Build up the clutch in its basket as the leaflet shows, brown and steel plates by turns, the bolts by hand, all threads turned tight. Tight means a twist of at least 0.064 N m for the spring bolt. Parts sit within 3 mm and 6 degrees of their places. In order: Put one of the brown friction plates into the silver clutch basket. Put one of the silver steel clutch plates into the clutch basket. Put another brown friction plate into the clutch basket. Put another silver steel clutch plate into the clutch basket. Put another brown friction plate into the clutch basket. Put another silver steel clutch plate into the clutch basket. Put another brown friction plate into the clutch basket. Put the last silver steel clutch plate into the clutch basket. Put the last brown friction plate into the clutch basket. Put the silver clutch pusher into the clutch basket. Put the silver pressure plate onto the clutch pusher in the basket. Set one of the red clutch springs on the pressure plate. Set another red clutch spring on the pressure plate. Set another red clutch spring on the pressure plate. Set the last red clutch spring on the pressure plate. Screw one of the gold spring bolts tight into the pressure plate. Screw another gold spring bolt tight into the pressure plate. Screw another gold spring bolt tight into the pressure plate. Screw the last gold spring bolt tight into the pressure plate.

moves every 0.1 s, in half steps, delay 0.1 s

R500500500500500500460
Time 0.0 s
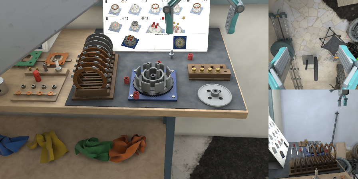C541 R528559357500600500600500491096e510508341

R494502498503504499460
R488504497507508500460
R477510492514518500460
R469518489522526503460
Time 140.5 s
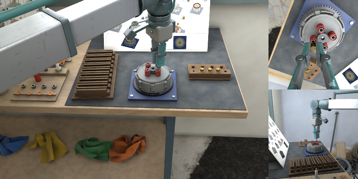C541 R513615414500600500452500588011e496558397

R498516499501500498500
R500514500
R500512500
hold
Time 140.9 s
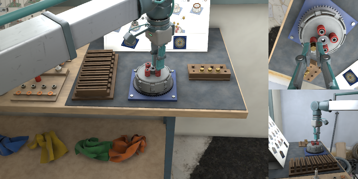C541 R513617414501600500451500587011e495560397

hold
hold
hold
R502502501502546501500
R502502501502592501500
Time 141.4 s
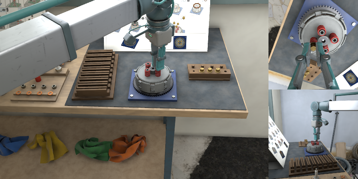C541 R513618414501600500452500588011e495561397

R500502500502632501500
R500502500502642501500
R500502500500646500500
R500502500500646500500
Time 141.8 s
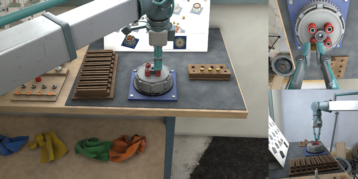C541 R513618414500600501519499598011e495561397

R500502500500648500500
R500502500501648498500
R500502500501648498500
R500502500503646499500
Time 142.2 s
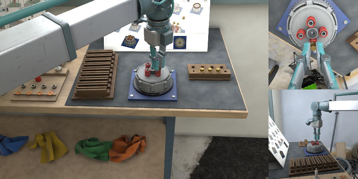C541 R513618414501600500586499551011e495561397

R501502498502646501500
R501502498502646501500
R498502499502648501500
R498502499500648500500
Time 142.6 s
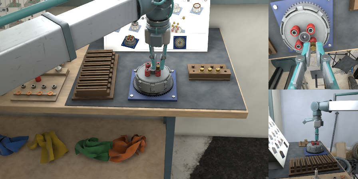C541 R513618414501600500596499471011e495561397

R498502499502648501500
R498502499502648501500
R498502499502646501500
R498502499502646501500
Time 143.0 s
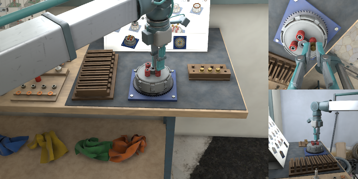C541 R513618414501600500542499409011e495561397

R498502499502646501500
R498500499502648501500
R497500501502648501500
R499500502502648501500
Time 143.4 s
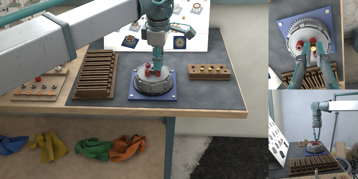C541 R513618414501600500461500408011e495561397

R499500502502646501500
R499500502502646501500
R499500502502646501500
R499500502502644501500
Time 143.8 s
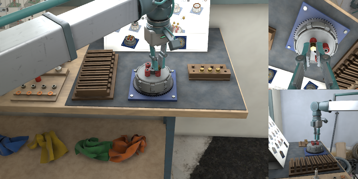C541 R513618414500600500406500467011e495561397

R499500502502626501500
R499500502503600499510
R499500502501562498509
R499500502500532500500
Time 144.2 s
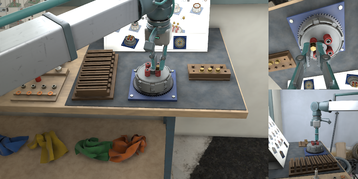C541 R513618414500600500406500534012e495561397

hold
R501500498500496500500
R501500498500454500500
R500500500500408500500
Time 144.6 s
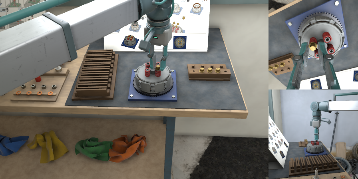C541 R513618414500600500409500541020e495561397

R500500500500372500500
R500500500500358500500
R500500500500354500500
R500500500498352499500
